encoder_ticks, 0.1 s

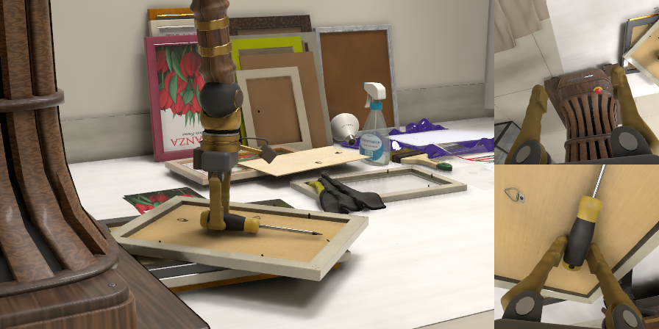R joints 47 34 25 43 11 -16 75, 263 -464 91, -4 5 -100, -79 61 6, 31. L joints 100 1 55 86 103 57 -101, 430 -21 457, 0 0 -100, 0 -100 0, 100. Torso joints 24. Camera -988 97 522, 87 -43 -24, -44 -90 -1
2583,2433,2336,2537,2179,1866,2900,31,3181,2056,2678,3031,3218,2695,901,100,24

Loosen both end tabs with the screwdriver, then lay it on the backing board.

2561,2420,2339,2485,2164,1836,2867,0,3180,2056,2678,3031,3218,2695,901,100,24
